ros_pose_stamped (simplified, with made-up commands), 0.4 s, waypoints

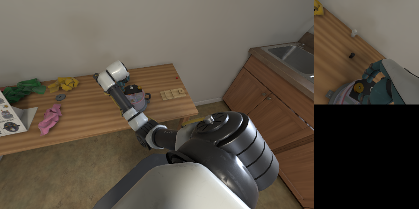R 583 -263 167, 1 0 -100, 87 -48 0, 33, tips 13 23 124, 24 71 125, 6 70 125, -10 41 60, -22 40 54. Base. Head -43 53. Camera 46 -54 690, 44 -41 -80, -68 -73 0
pose: {position: {x: 0.5826, y: -0.2626, z: 0.1674}, orientation: {x: 0.862, y: 0.508, z: 0.002, w: 0.001}}
gripper: {position: 0.0329}
thumb: {thumb_x: 0.0133, thumb_y: 0.0227, thumb_z: 0.1242}
index: {index_x: 0.0242, index_y: 0.0707, index_z: 0.1254}
middle: {middle_x: 0.0062, middle_y: 0.0705, middle_z: 0.1251}
ring: {ring_x: -0.0101, ring_y: 0.0408, ring_z: 0.0597}
little: {little_x: -0.0217, little_y: 0.0400, little_z: 0.0539}
base: {forward: 0.0000, left: 0.0000, turn_left: 0.000}
head: {pan: -0.751, tilt: 0.918}

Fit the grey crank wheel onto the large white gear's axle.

pose: {position: {x: 0.5830, y: -0.2630, z: 0.1825}, orientation: {x: 0.862, y: 0.508, z: 0.001, w: 0.001}}
gripper: {position: 0.0319}
thumb: {thumb_x: 0.0143, thumb_y: 0.0237, thumb_z: 0.1242}
index: {index_x: 0.0242, index_y: 0.0698, index_z: 0.1254}
middle: {middle_x: 0.0062, middle_y: 0.0704, middle_z: 0.1253}
ring: {ring_x: -0.0100, ring_y: 0.0406, ring_z: 0.0659}
little: {little_x: -0.0214, little_y: 0.0395, little_z: 0.0596}
base: {forward: 0.0001, left: 0.0000, turn_left: 0.000}
head: {pan: -0.749, tilt: 0.919}
